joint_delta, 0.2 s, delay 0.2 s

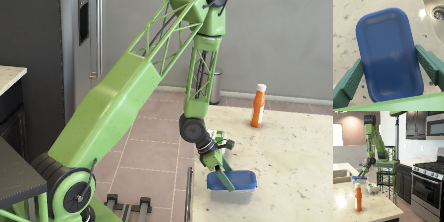R joints -7 46 140 -132 42 7, 682 -44 78, 43 -45 -79, -72 -69 0, 97. Torso joints 816. Base. Camera -353 -825 911, 61 67 -42, 76 -65 6

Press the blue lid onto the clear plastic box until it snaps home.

R525494480489421477491 B500500500
